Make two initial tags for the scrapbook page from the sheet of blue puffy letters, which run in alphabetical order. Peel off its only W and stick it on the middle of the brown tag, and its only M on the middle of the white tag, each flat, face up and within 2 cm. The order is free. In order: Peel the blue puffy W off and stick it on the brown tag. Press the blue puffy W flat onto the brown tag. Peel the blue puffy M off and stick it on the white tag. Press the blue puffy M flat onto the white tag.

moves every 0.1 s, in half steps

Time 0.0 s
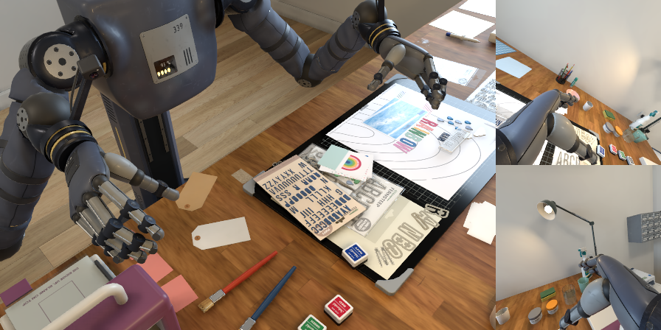C543 R467599335582552476500459409096t515488623i521606624m504606625r487607622l472604602e378649369 L567618421465532412407499537096t515512623i521394624m504394625r487393622l472396602e535664520

hold
R500498500
R500494500e500494500 Le495498502
R500488500e500486500 L500502500e488494505
R500480500e499480502 Le485490508
R499476502e500476500 Le482486509
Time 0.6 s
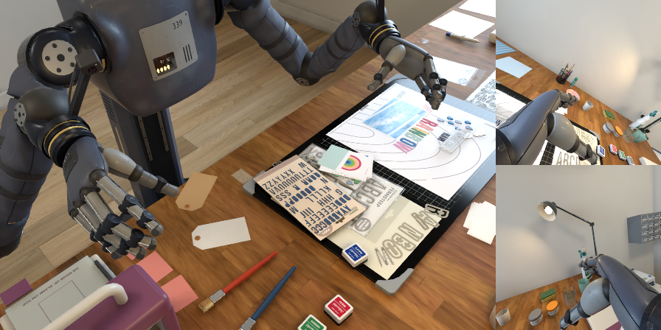C543 R467596335582552476500459409096t515488623i521606624m504606625r487607622l472604602e378647369 L567618421465531412407499537096t515512623i521394624m504394625r487393622l472396602e534663521

R500470500e500472500 Le479482510
R500466500e500466500 Le477480511
R500462500e499462502 Le474476512
R499460502e499460502 Le473474514
R500460500e499460502 Le473472514
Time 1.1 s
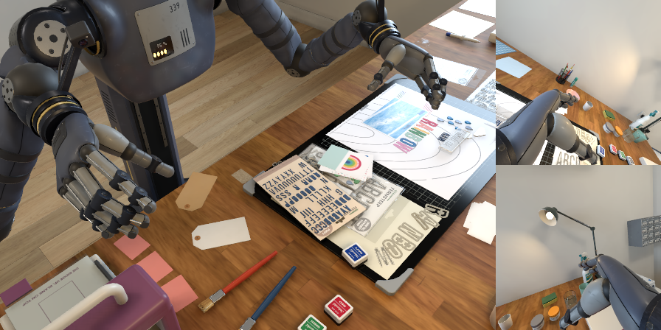C543 R467587335582552476500459409096t515488623i521606624m504606625r487607622l472604602e378637369 L567618421465531412407500537096t515512623i521394624m504394625r487393622l472396602e527657524

R500458500e500460500 Le474472512
R500458500e500458500 Le474470512
R500460500e499460502 Le475468510
R500462500e499462502 Le477470511
R500466500e500466500 Le482472509
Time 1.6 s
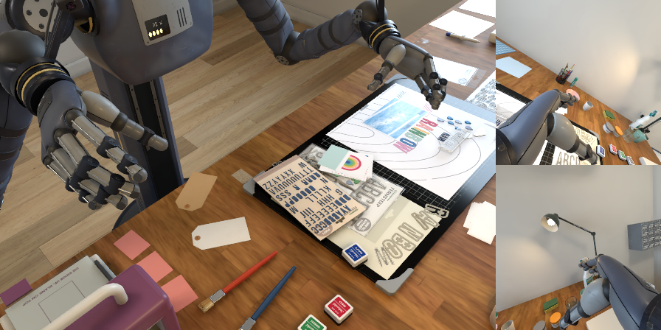C543 R467577335582552476500459409096t515488623i521606624m504606625r487607622l472604602e378626369 L567618421465531412407499537096t515512623i521394624m504394625r487393622l472396602e521649527

R500470500e500470500 Le485476508
R500474500e500474500 L500498500e487480505
R500478500e500480500 Le489484504
R500486500e500486500
R500492500
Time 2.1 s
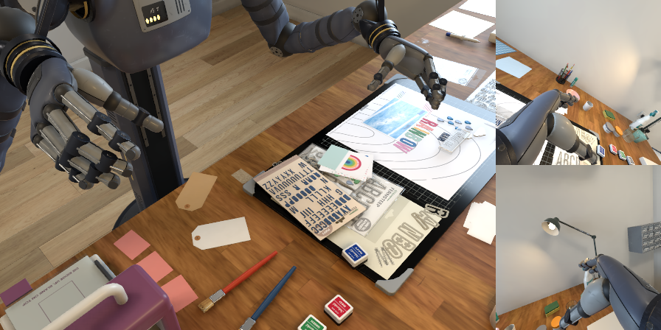C543 R467569335582552476500459409096t515488623i521606624m504606625r487607622l472604602e378620369 L567618421465532412407500537096t515512623i521394624m504394625r487393622l472396602e518643528

hold
hold
hold
hold
Li499500500m500507500r500502500
Li497500500m500533494r500520501l501508504
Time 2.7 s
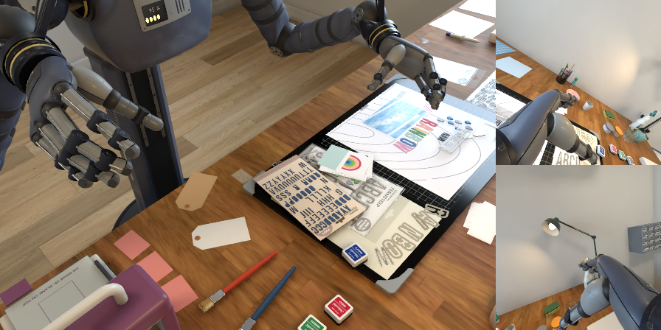C543 R467569335582552476500459409096t515488623i521606624m504606625r487607622l472604602e378619369 L567618421465532412407499537096t515512623i521394624m504398625r487395622l472396602e518643528

Li495500500m501556473r501552487l503537506
Li495500500m502551457r502563458l507561486
Lm502529460r502543447l506555457
Lm501509477r502515460l505527453
Lm501503491r501502486
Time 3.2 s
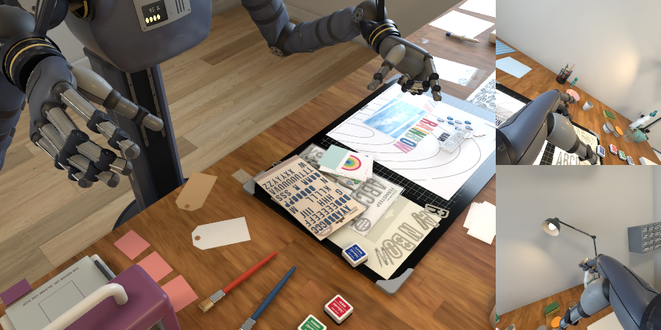C543 R467569335582552476500459409096t515488623i521606624m504606625r487607622l472604602e378619369 L567618421465532412407499537071t515512623i515395624m506456579r490460570l479462565e518643528

Lm500500495r500500498l500499491
Lr500500498
Lr500500498l500500499
Lm500500499r500500498l500500499
Lt500498501i500506502r500500498
L496502500499504497500t500489501i500516500
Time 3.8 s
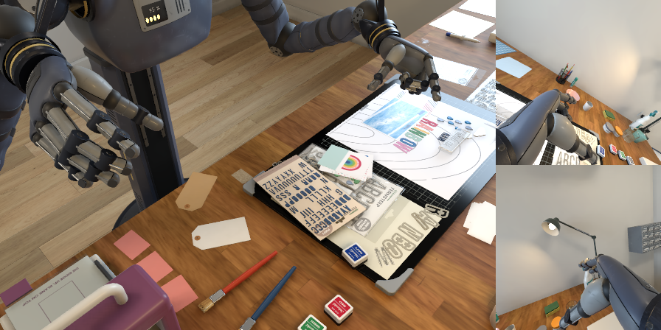C543 R467569335582552476500459409096t515488623i521606624m504606625r487607622l472604602e378619369 L567618421465532412407500537069t515511623i515398625m506456574r490460567l479461560e518643528

L491506500501508494500t500488501i500516498
L487510500502516487500t500487501i500512495
L482512500502522483500i501511484
L478514500503524479500t500496499i501511485
L473516500503528477500t500499497i501510488
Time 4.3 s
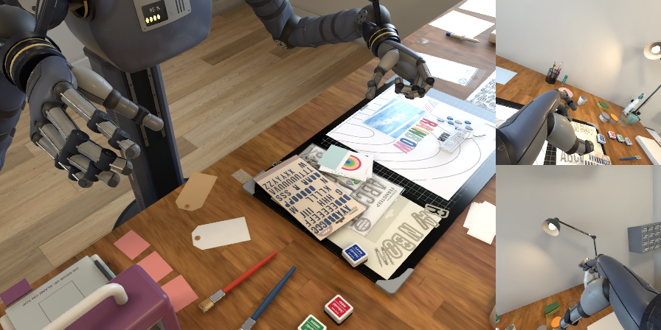C543 R467569335582552476500459409096t515488623i521606624m504606625r487607622l472604602e378619369 L561621421455539420416512553042t515496625i516422609m506456574r490460566l479461560e521640533

L473516500503530477500t500495493i501510496
L473516500503530477500t500490486i501512500
L473516500503530477500t500489484i501511501
L471516499503530477500t501490487i501505500
L471514499502530474500t501491494i500503500
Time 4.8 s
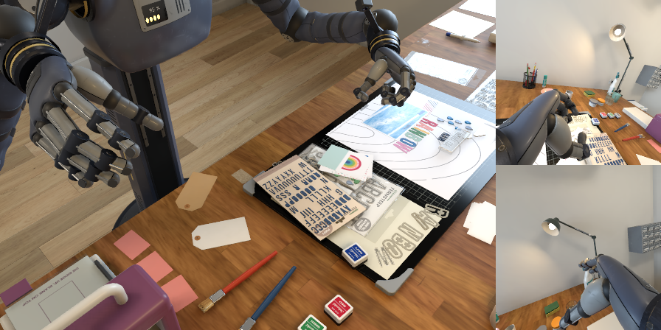C543 R467569335582552476500459409096t515488623i521606624m504606625r487607622l472604602e378619369 L554626422444552435439527574021t516482607i518436608m506456574r490460566l479461560e526636535

L471516499502530474500t501490498
L471516499503528477500t501489500i500502500
L471518499503528477500i500501500
L471518499503530475500t500499499i501505498m500500499r500499499l500500499
L471518499503530475500t500503500i500501500m500499500l501500500
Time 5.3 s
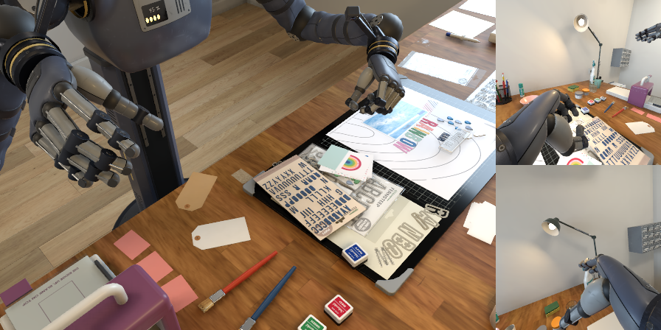C543 R467569335582552476500459409096t515488623i521606624m504606625r487607622l472604602e378619369 L546631422443567452469536588009t517472606i518439607m506457574r490460566l479461559e530635533

L473516500503530477500t500498500m500500501l501500500
L471518499503530477500m500500501
L471518499503530477500t500497499i500500499
L471518499503530477500t500499500i500499500
L471518499503528475500t501499500
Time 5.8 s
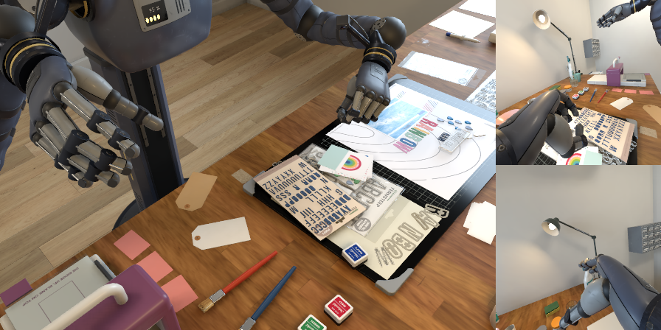C543 R467569335582552476500459409096t515488623i521606624m504606625r487607622l472604602e378619369 L539636423447579468500538593007t517470606i518438607m506456575r490459566l479461559e535633529

L471520499503528475500
L471520499503530477500
L471520499503530477500
L473522500503528477500
L473522500503528477500
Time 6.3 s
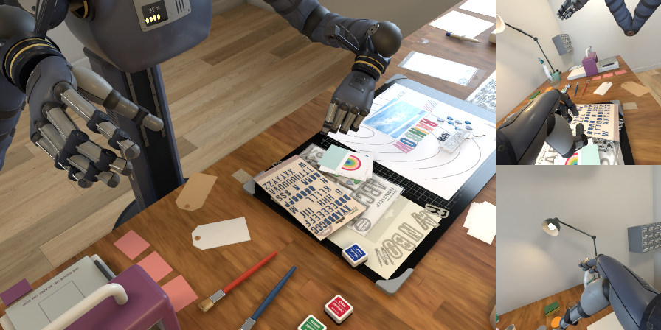C543 R467569335582552476500459409096t515488623i521606624m504606625r487607622l472604602e378619369 L531644423462591484536531588007t518469607i518437608m506456575r490459566l479461559e538631524

L473524500503530477500
L474524498503530475500
L474526498503530475500
L476526499503530477500
L479526501503528477500
